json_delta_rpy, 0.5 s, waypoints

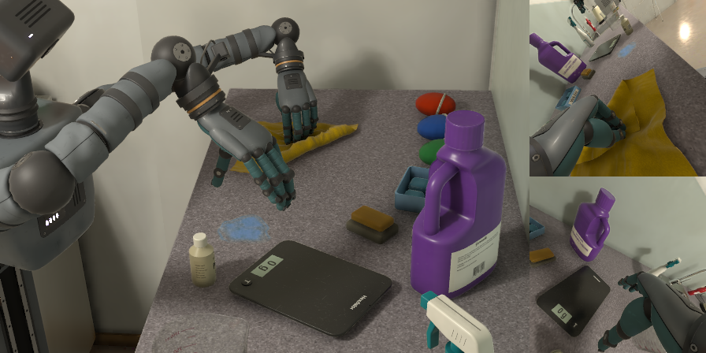R 462 27 214, 0 0 -100, 100 0 0, 96, tips 15 -12 123, 21 106 124, 4 106 125, -13 107 122, -28 104 102. L 287 531 16, 3 -4 -100, -57 82 -5, 0, tips 14 -40 125, 21 -50 126, 4 -49 125, -13 -47 122, -28 -49 109. Camera 994 -954 879, -40 77 -50, 90 44 -5

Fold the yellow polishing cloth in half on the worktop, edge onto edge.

{"right": {"position": {"x": 0.2, "y": 0.8, "z": 0.0}, "rotation": {"roll": 0.1, "pitch": -0.1, "yaw": 0.0}}, "left": {"position": {"x": 3.9, "y": -2.7, "z": 12.2}, "rotation": {"roll": -0.5, "pitch": -0.1, "yaw": 2.5}, "thumb": {"thumb_x": 2.1, "thumb_y": -19.2, "thumb_z": -6.7}, "index": {"index_x": -0.9, "index_y": 9.6, "index_z": -4.0}, "middle": {"middle_x": 0.3, "middle_y": 5.1, "middle_z": -2.3}, "ring": {"ring_x": 0.0, "ring_y": -0.7, "ring_z": 0.0}, "little": {"little_x": 0.1, "little_y": -0.3, "little_z": 0.0}}}
